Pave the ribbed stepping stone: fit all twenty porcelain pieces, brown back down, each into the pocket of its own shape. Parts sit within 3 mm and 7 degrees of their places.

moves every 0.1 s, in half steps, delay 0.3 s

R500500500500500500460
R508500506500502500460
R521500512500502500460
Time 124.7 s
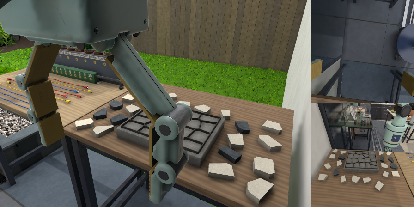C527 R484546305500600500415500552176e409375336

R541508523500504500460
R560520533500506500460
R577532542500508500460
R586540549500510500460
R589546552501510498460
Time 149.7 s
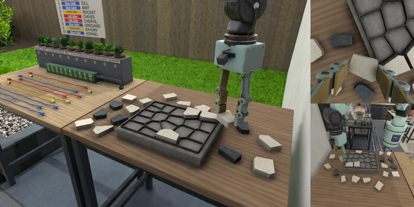C527 R562586415502600500439502579068e468429397

R444498544500412503500
R444500544500414503500
R445502543500414503500
R445504543500414503500
R445506543500414503500
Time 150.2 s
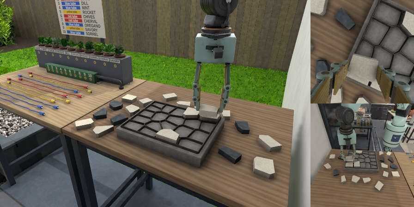C527 R547585427502600500400502507068e460421405

R444510544500412503500
R448510543500416503500
R450510539500422503500
R458512533502434501500
R468512523502454501500
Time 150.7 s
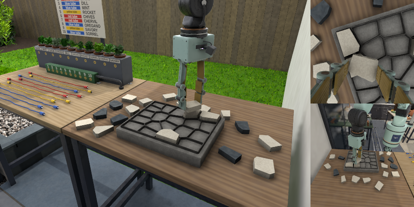C527 R531587439501600500428501431068e454416413

R482510513500472503500
R493504505
R499500502502496501500
R500498500
hold
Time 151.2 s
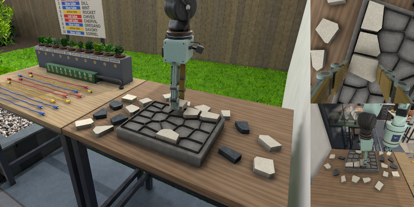C527 R523590446500600500467500406068e452416417

R500504500
R501516498
R503526500
R503526500500502500500
R500518500
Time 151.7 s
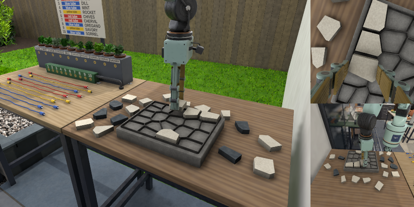C527 R523591446500600501468501405068e453416417

R500512500
R500508500500500500510
R500502500500500500508
hold
hold
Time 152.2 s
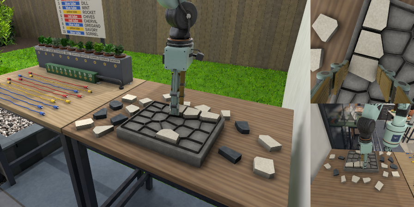C527 R523596446500600501467501406068e455420418

hold
hold
R500484500
R504466501500498500488
R523450503500496500500
R548448508500492500500
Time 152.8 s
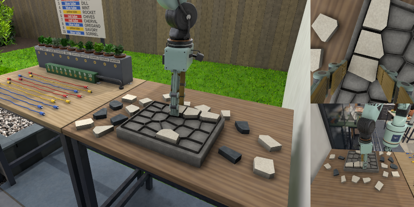C527 R523595446500600501467501406076e454419417

R581466511499486502500
R602490513499482502500
R614518515500480500500
R613528516500480497500
R609538518501482496500
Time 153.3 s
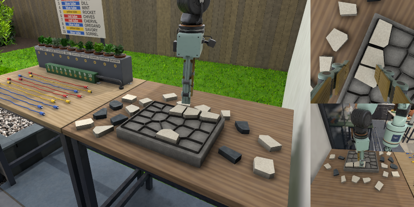C527 R539585448499600500476500403064e458422416

R604548517501482496500
R590552513502484494500
R569552510502488494500
R543544507502494494500
R523534503
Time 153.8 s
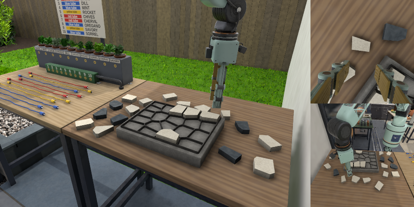C527 R567595452497600499494499400064e473450419

R507516501502498494500
hold
R500502500500500497500
R500502500
hold
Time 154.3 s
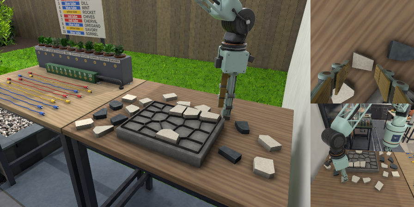C527 R573602453499600500497500400064e477459419

R500502500
R499512502500502500500
R499524502
R499524502500502500500
R500514500501502498477
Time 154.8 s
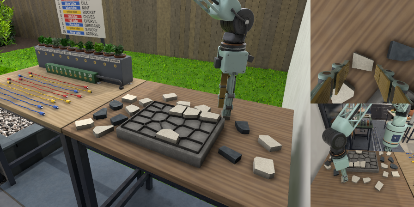C527 R573604453500600500496500400064e477459419

R500506500
hold
R500502500
hold
hold
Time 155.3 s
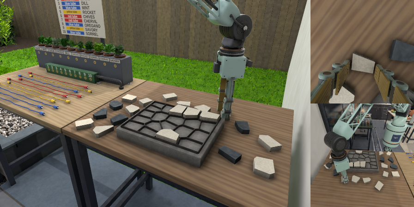C527 R573607453500600500495500400053e478461419

R497486500500502500500
R489470501500510500500
R465452505500528500500
R443446510499548502500
R426446512499562502500
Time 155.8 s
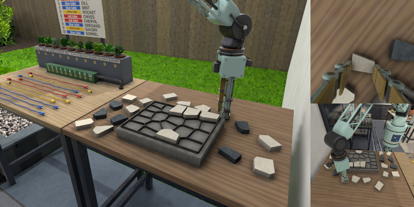C527 R571603453501600501489501401052e476458419

R416456515500570503500
R411466515499572504500
R412470514499574504500
R413476515499574504500
R413480515501572506500
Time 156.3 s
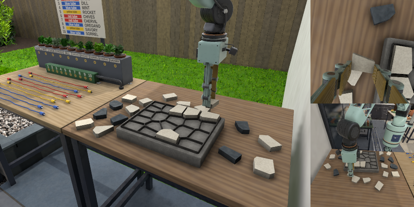C527 R552592457503600501438502421052e464434421

R415484513501570506500
R415488513501572506500
R415492516499572504500
R416494515499572504500
R418500516499570504500
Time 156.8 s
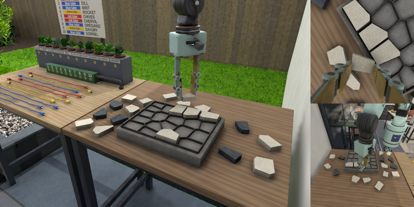C527 R529587460503600501402503479052e451418424

R417508513499568504500
R434516511499554504500
R459520506499534504500
R482518503501516506500
hold
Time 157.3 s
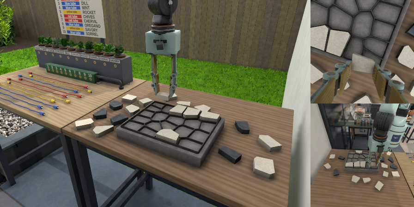C527 R507587464502600499409502542052e441410429

R500500500
hold
hold
R502514501
R502526501
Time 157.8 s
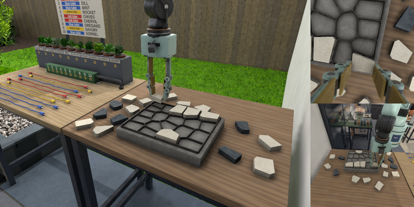C527 R505590465500600500412500548052e442412430

R503530503500502497500
R500520503
R499512502
R500508500500500500510
R500504500500500500508
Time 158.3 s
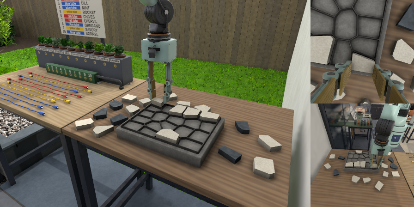C527 R505595465501600500413501549052e444415431

hold
hold
hold
hold
hold
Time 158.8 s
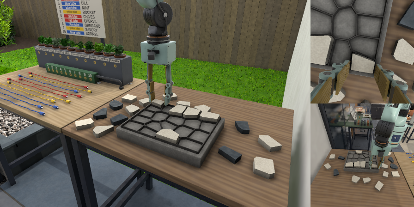C527 R505596465501600499413501549060e445416432

hold
R500486500
R497468503500502500495
R490450512502506501500
R480446525500514503500
R464466548499528502500
R449498567499538502500
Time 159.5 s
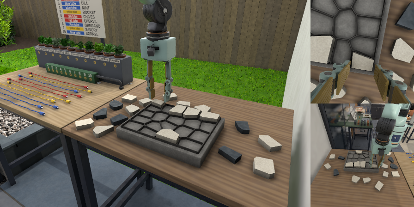C527 R503589467501600500414501552055e441411431

R447532573500540500500
R453552562500536500500
R462560547502528501500
R474558535502518501500
R485544519502510501500
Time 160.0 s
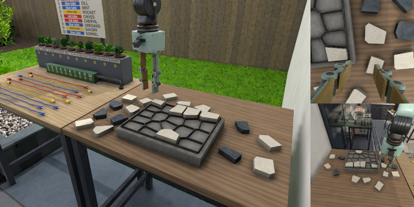C527 R492591482501600499434501575055e435412442

R492530509503504500500
R499514502
hold
R500500500502500501500
hold
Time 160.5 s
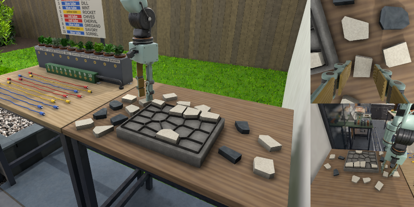C527 R488602487501600499442501581055e436419449

hold
R500514500
R500524500
R500524500500502500500
R500514500500502500477
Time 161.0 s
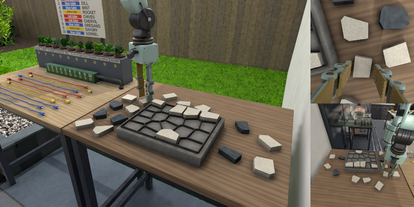C527 R488604487500600500442500581055e437419449

R500506500
R500504500
hold
hold
hold
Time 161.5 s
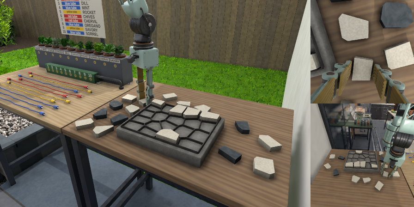C527 R488607487500600500442500582043e439422450

R500488500
R500472497500502500500
R500448484500512500500
R502434468500522500500
R506428445500538500500
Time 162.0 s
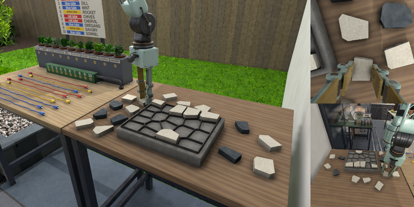C527 R488603487500600500444500583043e437420449

R509434425499554502500
R509450409499564502500
R508464401497572503500
R509480397497574503500
R509492397496574502500
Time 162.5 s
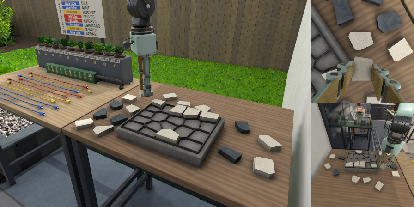C527 R489587471501600501481499598043e433405434

R507510408496566502500
R507520428497552500500
R505526455497532500500
R502522478497516500500
R501514493
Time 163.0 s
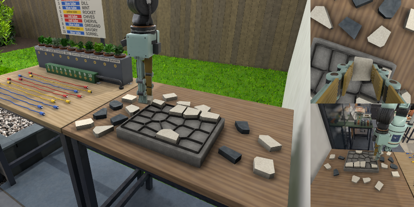C527 R492587444500600501546499589043e437401418

hold
hold
R499514502
R499528502
R500530500
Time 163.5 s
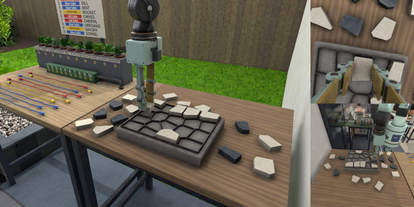C527 R492590443500600500549500587043e439403418

R500520500
R500512500
R500508500498500499510
R500504500500500500508
hold
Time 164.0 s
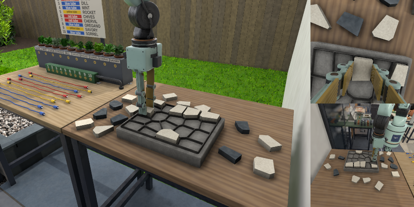C527 R492596443499600500549500587043e442407420

hold
hold
hold
hold
R500484500
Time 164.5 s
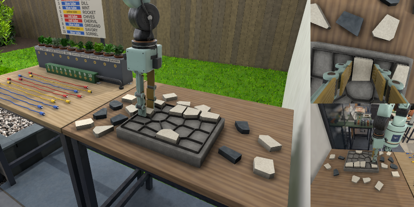C527 R492596443499600500549500587051e443407420

R502466504500502500526
R508452522500510500500
R520452545500518500500
R535470575499526502500
R544492595499532502500
R548512603500536500500
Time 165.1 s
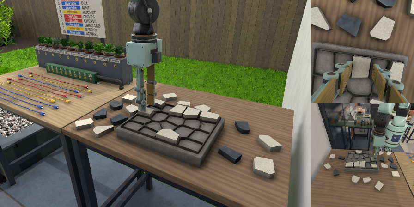C527 R494587448500600500555500583068e438403420

R545518603501538498500
R546526602503536497500
R546532602503536497500
R546536599503536497500
R543540596504534495500
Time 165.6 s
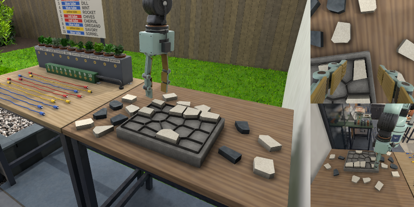C527 R505588471498600498578502563077e442415435

R539542585504530495500
R532538569504524495500
R522532546505516497500
R511524524505508497500
R505514509
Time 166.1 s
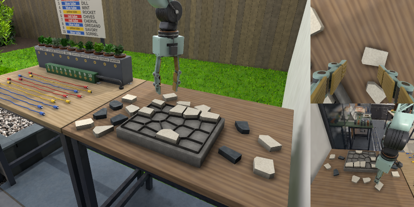C527 R516598496498600498593502536077e448434450

R502506504
R500500500501500498500
R500500500
hold
hold
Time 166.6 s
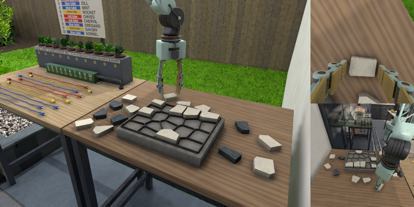C527 R519602501499600499595501531077e449437451

hold
R500512500500502500500
R500524500
R500524500
R498512499501500498478
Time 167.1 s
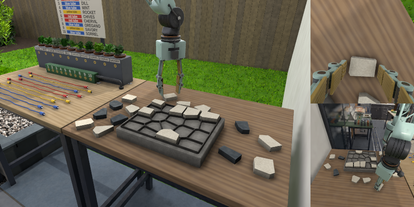C527 R519602501500600500595500531077e449437452

R498506499
hold
hold
hold
hold
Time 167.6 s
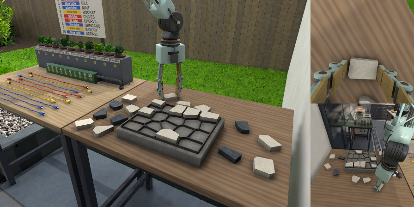C527 R518607501500600500595500530067e450439452

R500488497500498500500
R498472493500494500500
R489452476500482500500
R480440455499466502500
R469440434499446502500
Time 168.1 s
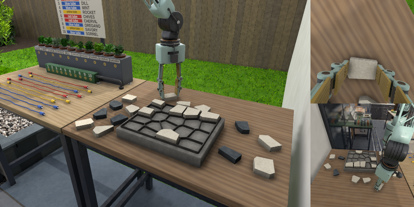C527 R518604500500600500595500532066e449437451

R461446417497432503500
R458458409497428503500
R456468408497428503500
R456476411496430505500
R459480410495430503500
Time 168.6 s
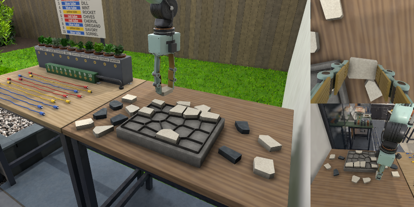C527 R510590482502600501566498575066e442417438

R459484410495430503500
R459488410496430502500
R458492412496430502500
R458494412497430503500
R460498413496432505500
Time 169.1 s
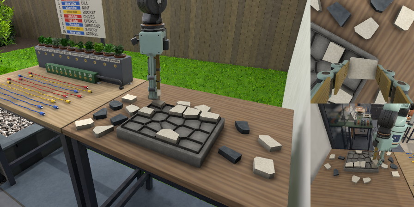C527 R498585457502600501504499600066e437403424

R460502413496432502500
R460506416496432502500
R460508419496434502500
R466514424496440502500
R472520439496452502500
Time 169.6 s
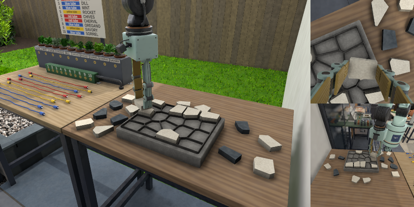C527 R486585434501600502441499581066e435396411

R482520462497470503500
R491516482499486502500
R497508495497494500500
hold
hold
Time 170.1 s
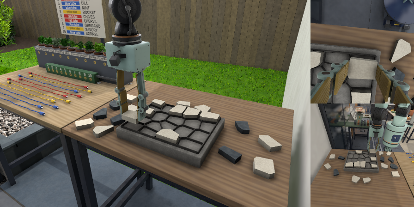C527 R480589420500600501416499554066e437396404

hold
R502514501
R502528501
R502530501
R500518500
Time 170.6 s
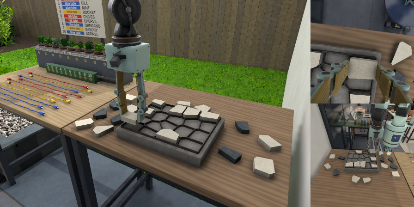C527 R480590420500600500415500553066e438397405

R500512500
R500508500500500500510
R500504500500500500508
hold
R500500500
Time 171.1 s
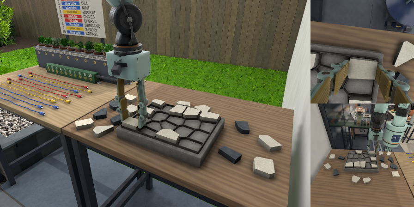C527 R480596420500600500415500553066e442401407

hold
hold
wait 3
R500486500
R497472503500502500484
R484464520500506500500
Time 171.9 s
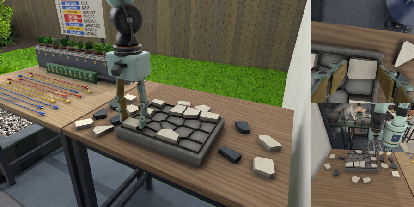C527 R480596420500600500415500553074e442401407

R467468540500512500500
R451480561500520500500
R444498573502524501500
R443520577500524503500
R443534570500522503500
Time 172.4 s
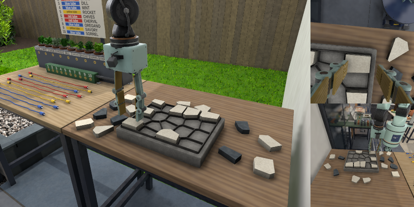C527 R475589426501600500419501559059e433394411

R456546554502516501500
R471552536502510501500
R486544520503506503500
R494530508
R499514502
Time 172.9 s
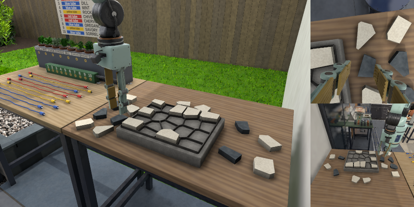C527 R461596444501600499432502573058e431400428

R500506500503500500500
hold
hold
R498512499
R500524497
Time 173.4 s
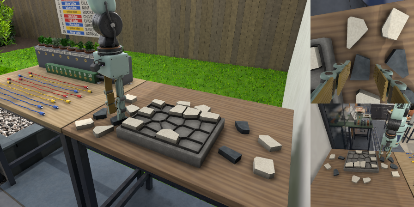C527 R460602446500600500433500575058e434404430

R501524498
R500514500500500500477
hold
R500504500
hold
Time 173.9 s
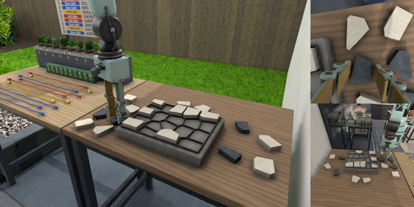C527 R460606445500600500433500575058e437407431

hold
hold
R500486500
R501468498
R508442496
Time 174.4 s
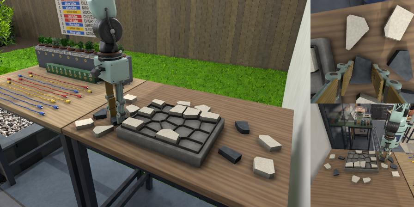C527 R460607445500600500433500575045e437407431

R522426492500498500500
R554426482499492502500
R585440471499488502500
R606460465499486502500
R611474464501486498500
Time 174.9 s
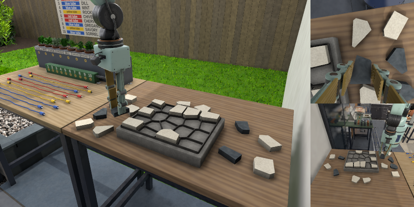C527 R468590442500600500430500572045e430396423

R615486462501486496500
R615494459498486496500
R617498461498486496500
R615502462499484494500
R617504461499484494500
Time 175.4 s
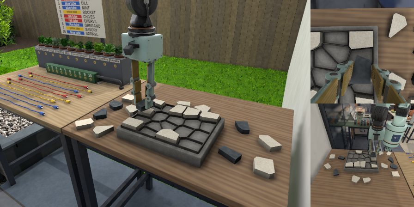C527 R496584433498600501422497563045e439400410

R614508461499486494500
R615512462499486494500
R614514464499486494500
R602516466499486494500
R582516471499488494500
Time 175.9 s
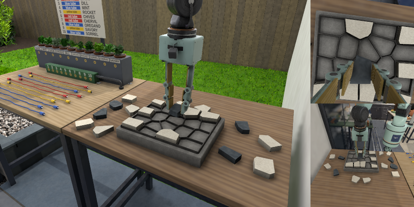C527 R527585422497600501414497551045e454412401

R558514480
R537512489501496493500
R517508495499498494500
hold
hold
